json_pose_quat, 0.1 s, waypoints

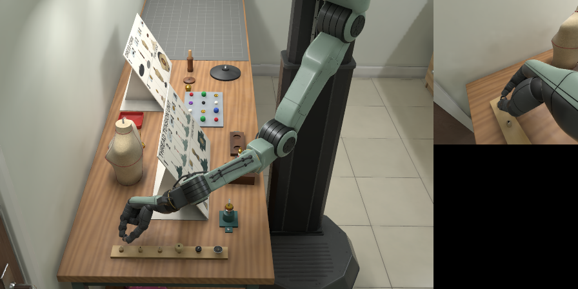R 482 -650 63, 44 -49 -75, -74 -67 0, 3, tips 19 40 149, 22 71 151, 8 54 76, -14 51 67. Base. Camera 1485 -431 1163, -79 3 -61, 3 100 2
{"arm": {"position": [0.482, -0.650, 0.063], "rotation": [0.142, 0.856, -0.379, 0.321], "gripper": 0.003, "thumb": [0.019, 0.040, 0.149], "index": [0.022, 0.071, 0.151], "middle": [0.008, 0.054, 0.076], "ring": [-0.014, 0.051, 0.067]}, "base": [0.000, 0.000, 0.000]}

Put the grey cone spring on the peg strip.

{"arm": {"position": [0.494, -0.663, 0.051], "rotation": [0.145, 0.853, -0.387, 0.319], "gripper": 0.000, "thumb": [0.022, 0.051, 0.146], "index": [0.023, 0.060, 0.147]}}
